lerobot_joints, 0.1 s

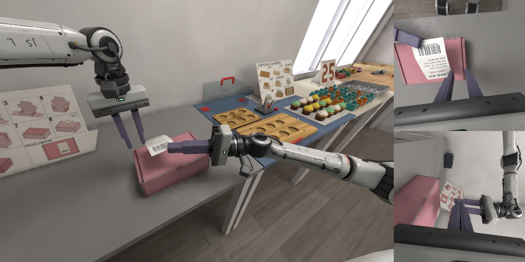R joints 45 62 -59 117 -22 26 0, 444 -39 169, 24 97 1, 0 -1 100, 0. L joints 122 12 -117 72 -54 84 66, 516 68 161, 0 0 -100, -27 96 0, 30. Torso joints 296. Base. Camera 154 -26 440, 77 -24 -60, -29 -96 0
{"right_j1.pos": 45.1, "right_j2.pos": 61.5, "right_j3.pos": -58.8, "right_j4.pos": 116.9, "right_j5.pos": -22.1, "right_j6.pos": 26.3, "right_j7.pos": 0.3, "right_grip.pos": 0, "left_j1.pos": 122.5, "left_j2.pos": 12.2, "left_j3.pos": -116.5, "left_j4.pos": 72.0, "left_j5.pos": -53.9, "left_j6.pos": 84.4, "left_j7.pos": 65.9, "left_grip.pos": 24, "t1.pos": 296.4, "forward.pos": 0.0, "left.pos": 0.0, "turn_left.pos": 0.0}

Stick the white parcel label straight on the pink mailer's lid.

{"right_j1.pos": 45.2, "right_j2.pos": 61.4, "right_j3.pos": -58.9, "right_j4.pos": 117.1, "right_j5.pos": -22.2, "right_j6.pos": 26.1, "right_j7.pos": 0.3, "right_grip.pos": 0, "left_j1.pos": 122.5, "left_j2.pos": 12.5, "left_j3.pos": -116.5, "left_j4.pos": 72.3, "left_j5.pos": -54.0, "left_j6.pos": 84.2, "left_j7.pos": 65.9, "left_grip.pos": 24, "t1.pos": 296.4, "forward.pos": 4.6, "left.pos": -0.1, "turn_left.pos": -1.8}
